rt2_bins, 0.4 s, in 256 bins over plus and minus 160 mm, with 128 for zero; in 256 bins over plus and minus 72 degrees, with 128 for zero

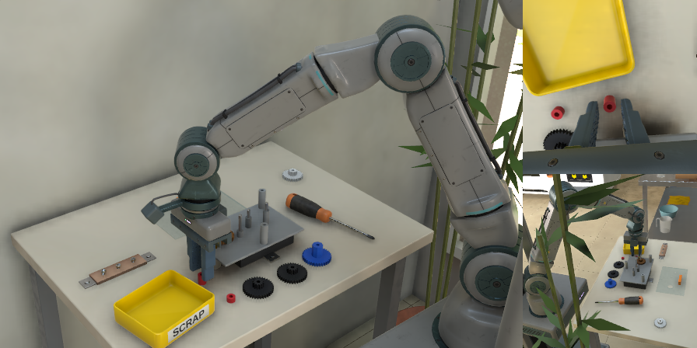R 400 352 882, 0 0 -100, 100 4 0, 26. Camera -422 875 1617, 68 -54 -49, -61 -79 2

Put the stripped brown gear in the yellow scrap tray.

0 128 127 186 128 128 128 196
